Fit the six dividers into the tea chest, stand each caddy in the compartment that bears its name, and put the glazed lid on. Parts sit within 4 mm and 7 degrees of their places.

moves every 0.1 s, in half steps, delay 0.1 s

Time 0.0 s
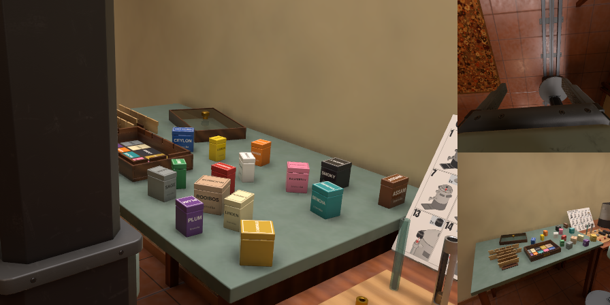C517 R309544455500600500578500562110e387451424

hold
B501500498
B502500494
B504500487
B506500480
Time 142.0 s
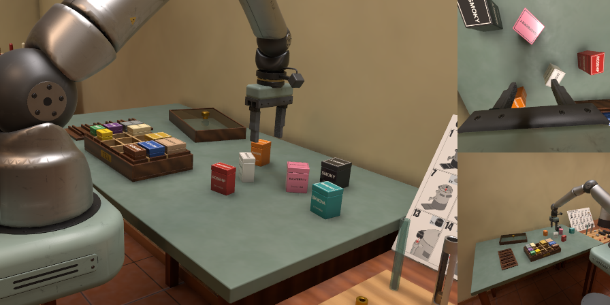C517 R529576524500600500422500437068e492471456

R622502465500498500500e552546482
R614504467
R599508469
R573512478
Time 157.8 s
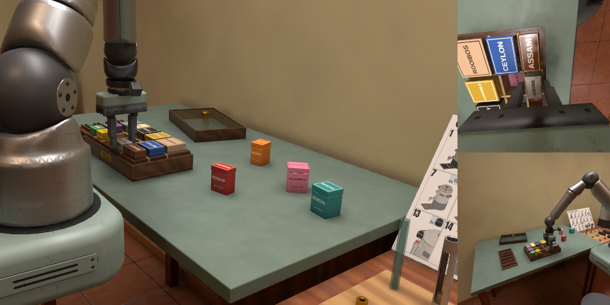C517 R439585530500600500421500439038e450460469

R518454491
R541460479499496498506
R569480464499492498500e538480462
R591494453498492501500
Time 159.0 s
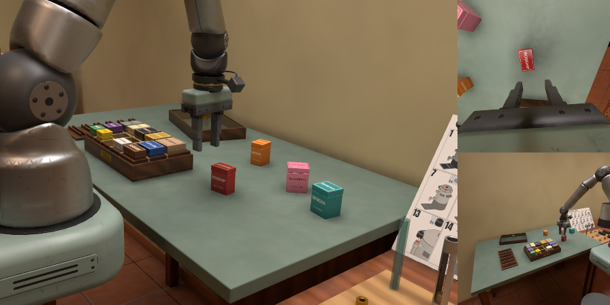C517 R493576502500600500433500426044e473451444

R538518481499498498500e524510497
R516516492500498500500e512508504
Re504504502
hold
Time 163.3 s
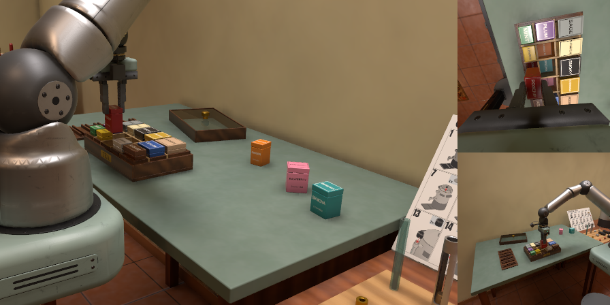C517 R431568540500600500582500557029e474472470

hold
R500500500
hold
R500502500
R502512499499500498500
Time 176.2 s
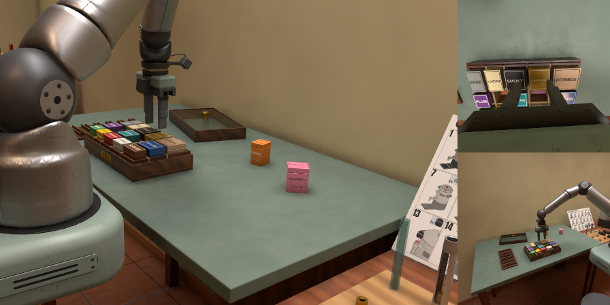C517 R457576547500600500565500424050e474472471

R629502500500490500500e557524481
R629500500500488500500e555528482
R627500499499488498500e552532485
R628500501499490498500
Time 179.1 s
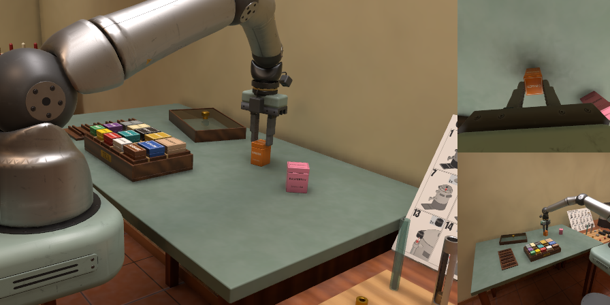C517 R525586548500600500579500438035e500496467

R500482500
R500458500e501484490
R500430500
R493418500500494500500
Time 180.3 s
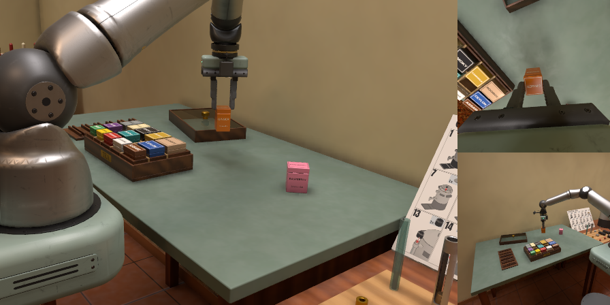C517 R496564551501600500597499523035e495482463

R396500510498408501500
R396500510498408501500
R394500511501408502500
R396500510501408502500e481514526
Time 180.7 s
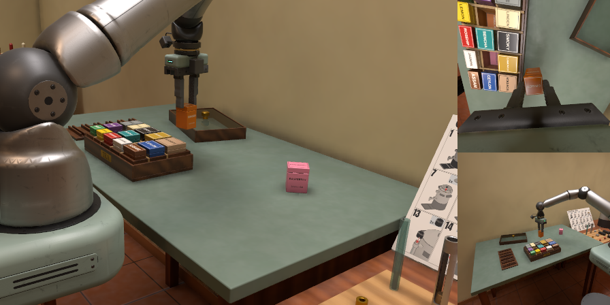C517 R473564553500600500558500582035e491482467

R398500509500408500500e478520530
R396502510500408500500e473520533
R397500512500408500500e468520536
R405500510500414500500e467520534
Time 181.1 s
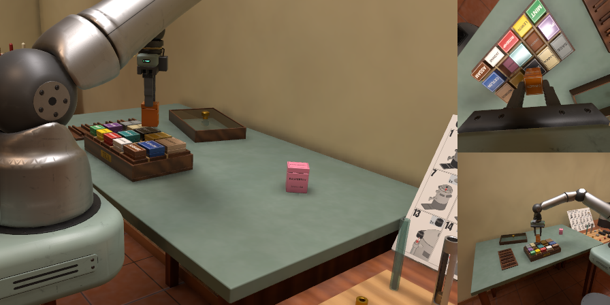C517 R449564555500600500490500599035e485485473

R414502509500424500500e468520532
R438506506500444500500
R465514505501468502500
R484512501501486502500
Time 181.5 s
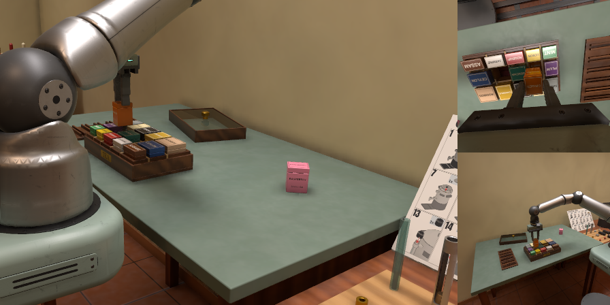C517 R434565557501600500445501583035e479490480

R494506499
R500502500500498500500
R501500502
hold
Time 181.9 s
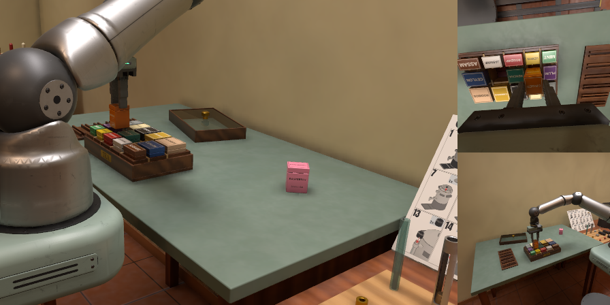C517 R432567557500600500439500579035e478491481

R500504500
R502516499
R501528502
R501532502
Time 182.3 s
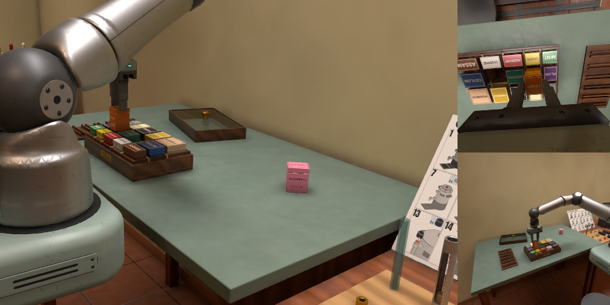C517 R432569557500600500439500579035e478492481

R500534500
R500534500
R500532500
R500530500
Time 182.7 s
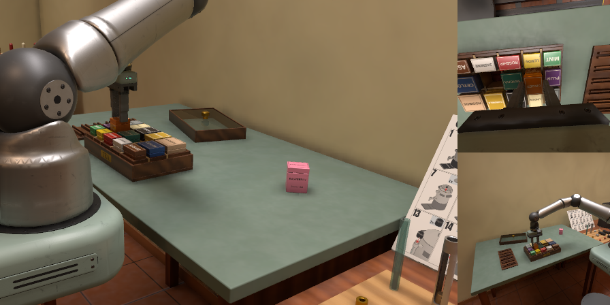C517 R432577557500600500439500579035e478495483

R500524500e503516505
R500518500e502512503
R500510500e501506502
Re500502500
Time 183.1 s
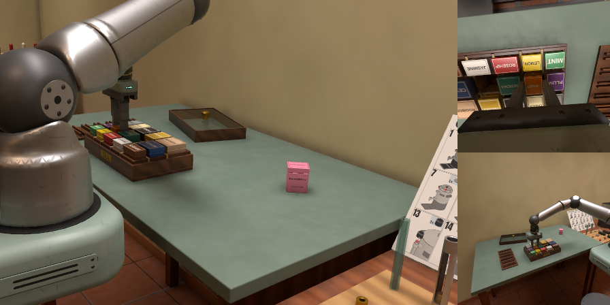C517 R432582557500600500439500579035e479498484

hold
hold
hold
R500500500500500500510
R500500500500500500509
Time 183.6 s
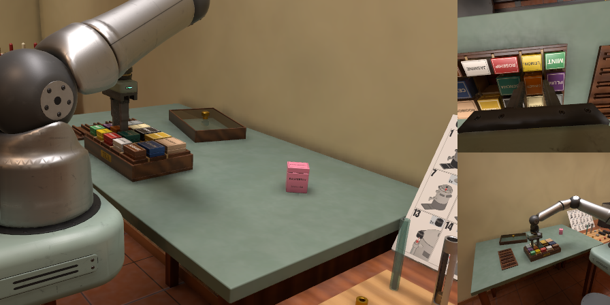C517 R432582557500600500439500579035e479498484

hold
hold
R502494499500502500500
R505480497500504500500
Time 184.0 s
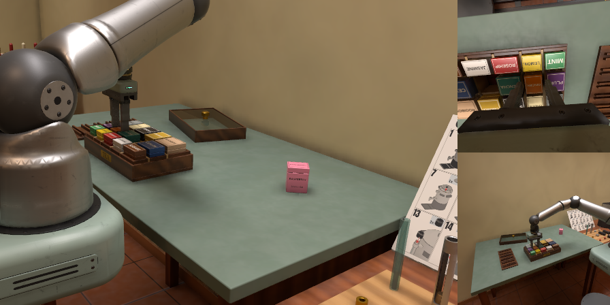C517 R432582557500600500439500579044e479498484

R521472489500514500518
R549476477500528500500
R578486463500544500500e550470455
R600494452500560500500e560468442
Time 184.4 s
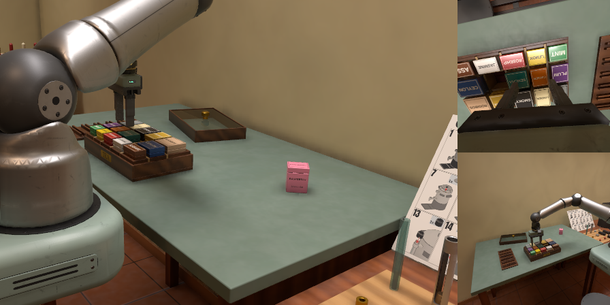C517 R437577555500600500449500586062e482493480

R612498445500566500500e559464433
R616500445500568500500e554464431
R616500445498570501500e547468431
R616500445498570501500e541470433
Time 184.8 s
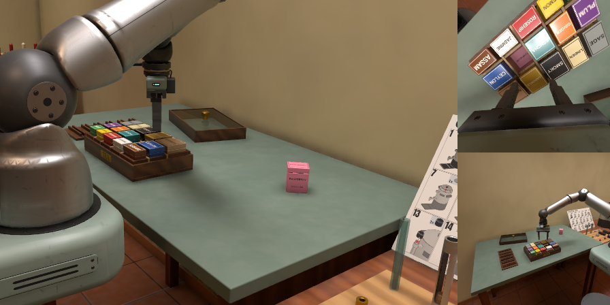C517 R461576543500600501496499600062e495485465

R615500443500570500500e536472433
R616500445500568500500e530474434
R616500445500568500500e524480440
R616498445499570498500e522484444
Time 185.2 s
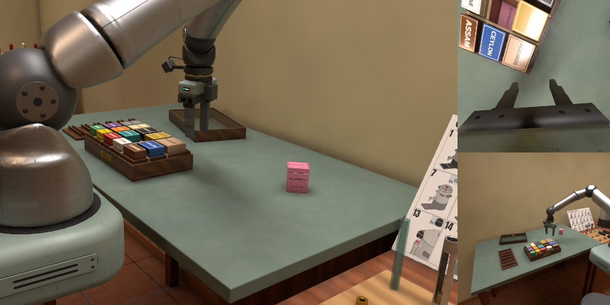C517 R487576531500600500548500588062e503479450

R615500443500570500500
R615500446500568500500
R616500445498568501500
R616500445500568500500
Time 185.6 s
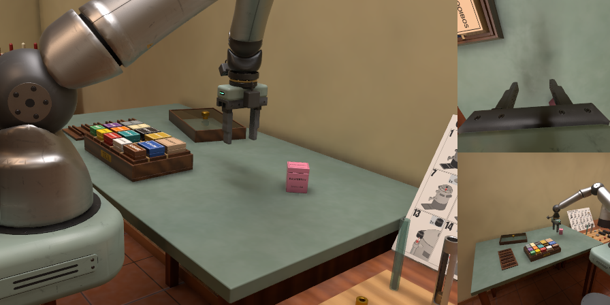C517 R513576518500600500586500550062e508476438

R609502449499564498500e517504466
R595506455499556498500
R571514466500542500500
R540518480500524500500
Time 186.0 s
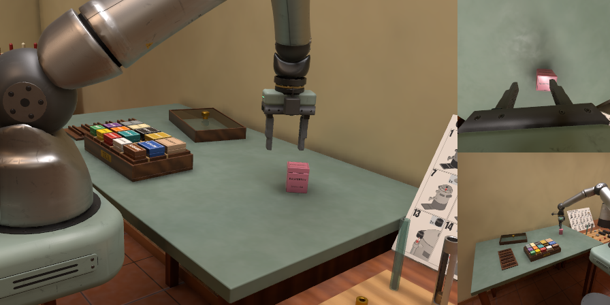C517 R537577507500600500600500503062e511477431

R518516491500510500500
hold
hold
hold
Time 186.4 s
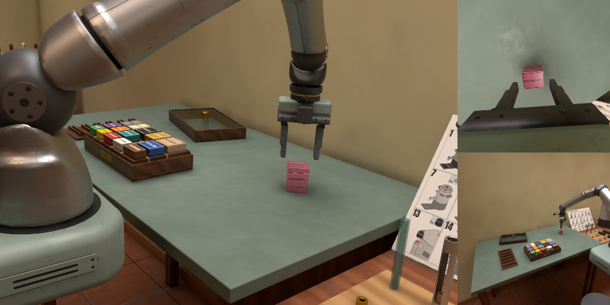C517 R543580504500600500600500492062e513479430

hold
R500510500
R500522500
R498526501
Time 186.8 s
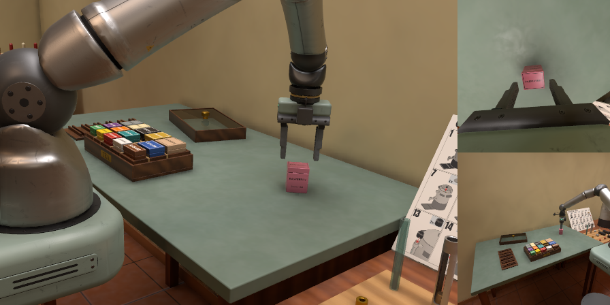C517 R543581504500600500600500492062e513479430

R498522501500498500500
R501514502
R501508502
R500502500
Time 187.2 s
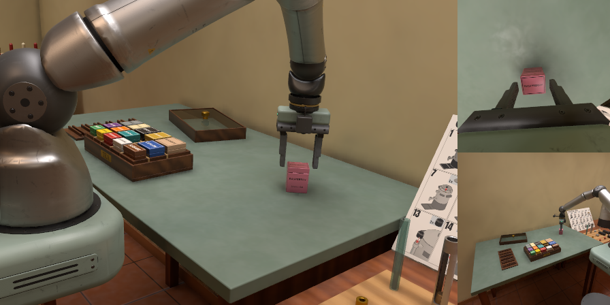C517 R543585504500600500600500493062e514481432

R499500498500500500460
R500500500500500500460
R500500500500500500460
R500500500499500498490
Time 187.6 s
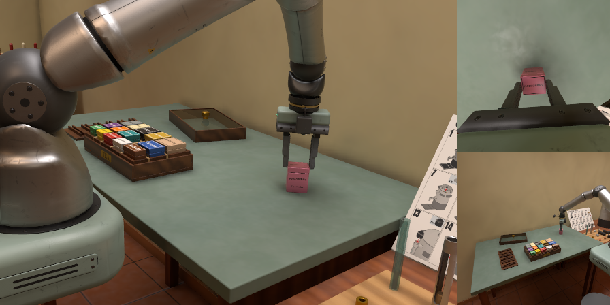C517 R543586504500600500600500493047e514481432

R500500500500500500490
R500500500500500500490
R500498500
R500488500
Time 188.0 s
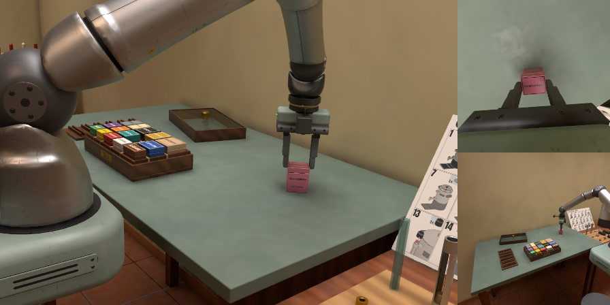C517 R543586504500600500600500493047e514481432

R500472500
R500442500e489476483
R497420502
R486418504500504500500
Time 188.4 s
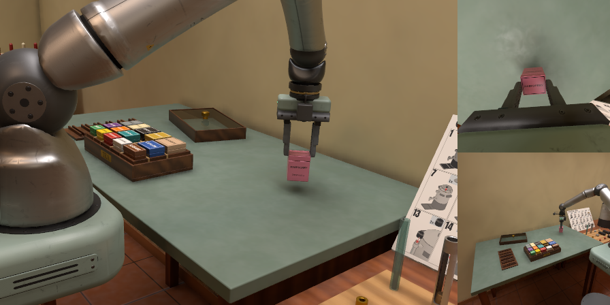C517 R543576504500600500600500493047e513478430

R467432511500510500500
R435462521500516500500
R407486532500522500500
R390496540500528500500
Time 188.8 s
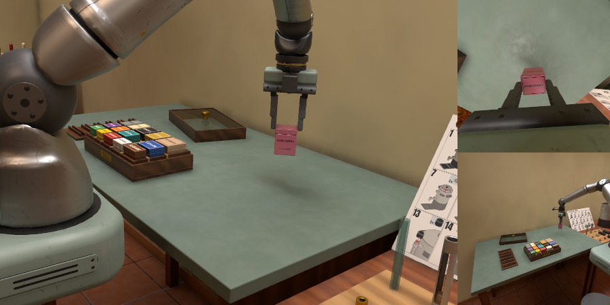C517 R532564508501600500599499483047e506469429

R382500540500530500500e458474535
R379500540499530503500
R380500541501530502500
R378500542500530500500
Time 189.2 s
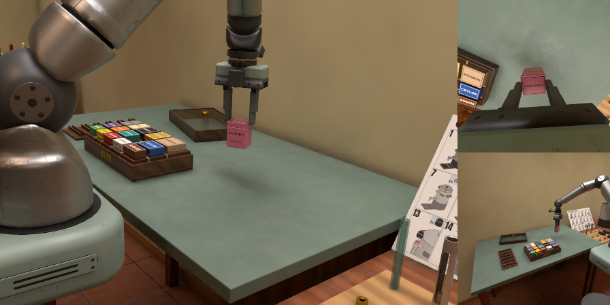C517 R506564517500600500592500461047e496463437

R378500542500530500500
R382500540500532500500
R379500540501532502500e453496546
R380500541501530502500e453500546
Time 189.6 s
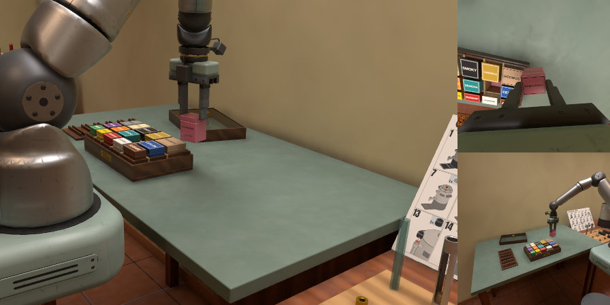C517 R478564526501600500580499440047e483459448

R384500541500530500500e450502548
R394500537500526500500
R412504529500522500500
R443510519501516502500
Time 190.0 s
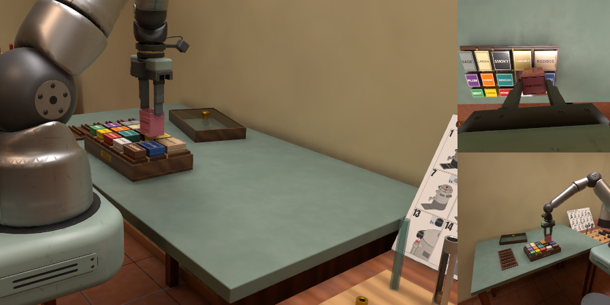C517 R454565535501600500565499424047e472459458

R470514509
R490510504500502500500
hold
hold
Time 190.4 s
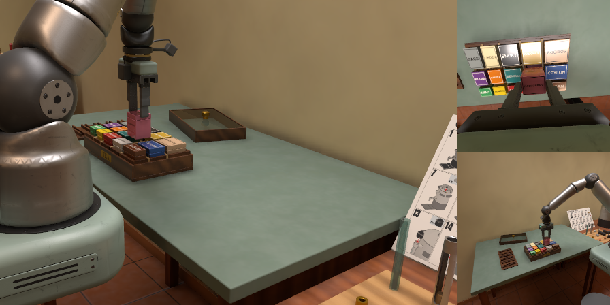C517 R448567537500600500561500421047e468461463

hold
hold
R499510498
R498522497
R497530499
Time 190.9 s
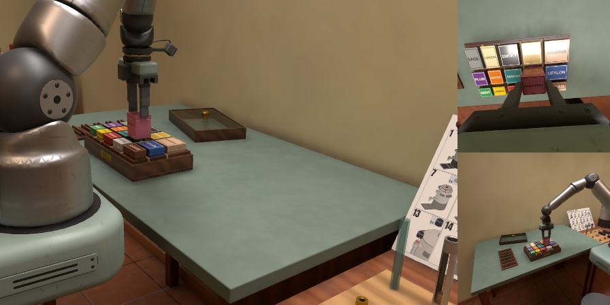C517 R448568536500600500561500421047e468461463

R497534499
R500536500
R500532500
R500530500
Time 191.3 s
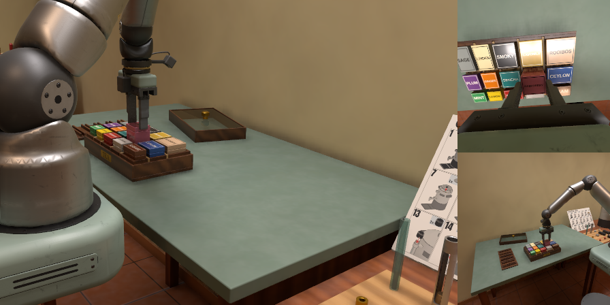C517 R447575536500600500561499421047e469464466

R500528500
R500520500
R500512500
hold
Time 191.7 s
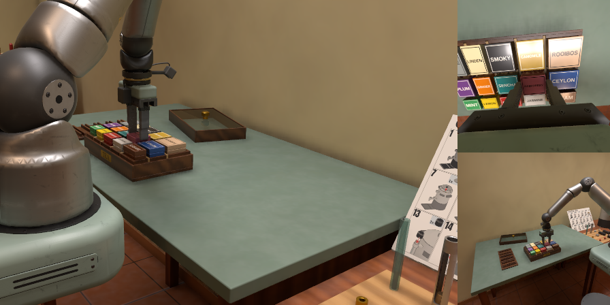C517 R447581536500600500561499421047e469466469

hold
R500500500
hold
R500500500500500500510
R500500500500500500509
hold
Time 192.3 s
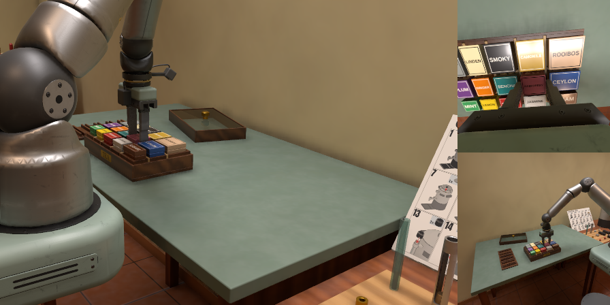C517 R447582536500600500561500421047e469467469

hold
R500498500
R500484500
R500468500e504488483
R500460500e505484481
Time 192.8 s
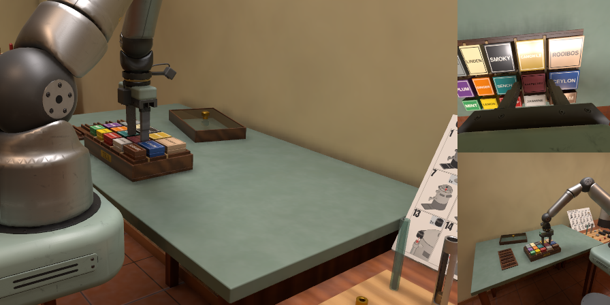C517 R447580536500600500561500421056e469466468

R500464500
R500478500
R500494500
hold
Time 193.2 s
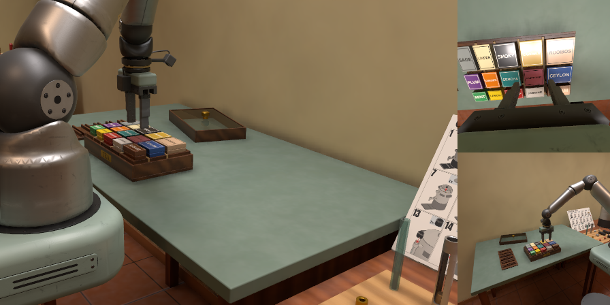C517 R447573536500600500561500421056e469463465

hold
B500501500
B500505500
B500512500
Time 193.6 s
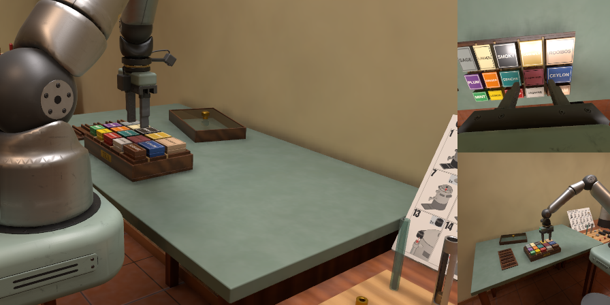C517 R447573536500600500561500421056e469463465

B499521500
B498530500
B498538500
B498545500
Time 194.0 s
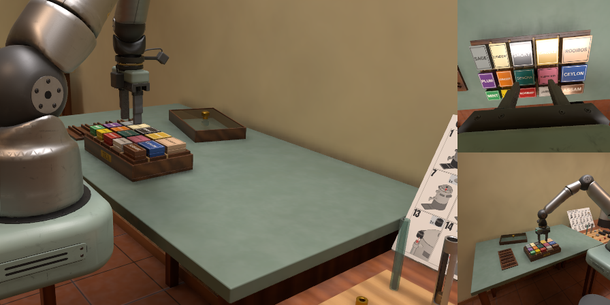C517 R441573545500600500561500421056e463463472

B498551499
B498557499
B497561500
B496564500
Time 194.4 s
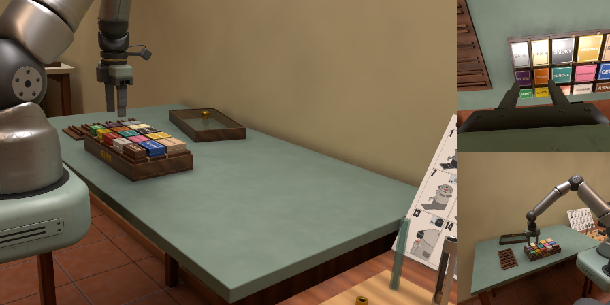C517 R427573564500600500561500421056e450463490

B497566500
B497568499
B497568499
B497566500
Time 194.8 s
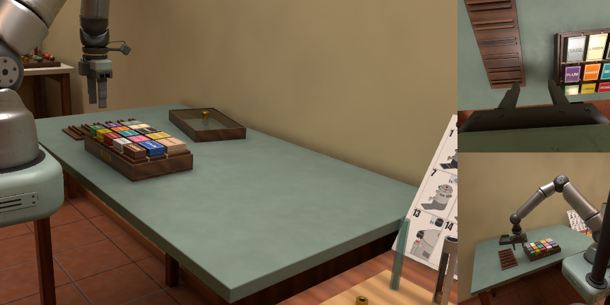C517 R408573587500600500561500421056e432463513

B496564500
B497561500
B498557500
B497551499
